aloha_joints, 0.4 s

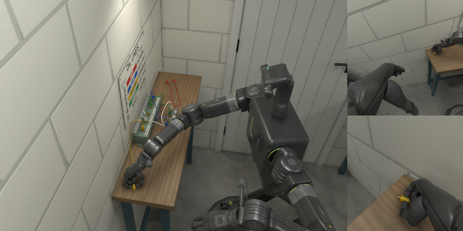R joints 70 7 -69 62 46 -56 60, 636 64 -6, -4 39 -92, 100 2 -3, 1, tips 18 35 105, 20 58 105, 6 43 72, -10 41 64, -21 39 58. L joints 99 99 -65 115 107 -77 26, 347 403 256, 0 -34 -94, -100 0 0, 96, tips 15 12 123, 21 -106 124, 4 -106 125, -13 -107 122, -28 -104 102. Torso joints 283. Base. Camera 522 955 1296, -6 -73 -69, -100 8 0
[1.729, 1.734, -1.130, 2.011, 1.873, -1.351, 0.460, 1.00, 0.015, 0.012, 0.123, 0.021, -0.106, 0.124, 0.004, -0.106, 0.125, -0.013, -0.107, 0.122, -0.028, -0.104, 0.102, 1.216, 0.129, -1.198, 1.081, 0.803, -0.971, 1.050, 0.01, 0.018, 0.035, 0.105, 0.020, 0.058, 0.105, 0.006, 0.043, 0.072, -0.010, 0.041, 0.064, -0.021, 0.039, 0.058, 0.283, 0.000, 0.000, 0.000]

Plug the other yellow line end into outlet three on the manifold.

[1.729, 1.733, -1.130, 2.010, 1.873, -1.352, 0.460, 1.00, 0.015, 0.012, 0.123, 0.021, -0.106, 0.124, 0.004, -0.106, 0.125, -0.013, -0.107, 0.122, -0.028, -0.104, 0.102, 1.219, 0.128, -1.194, 1.079, 0.807, -0.978, 1.045, 0.00, 0.021, 0.058, 0.091, 0.023, 0.038, 0.093, 0.006, 0.043, 0.068, -0.010, 0.041, 0.060, -0.020, 0.039, 0.054, 0.283, 0.000, 0.000, 0.000]
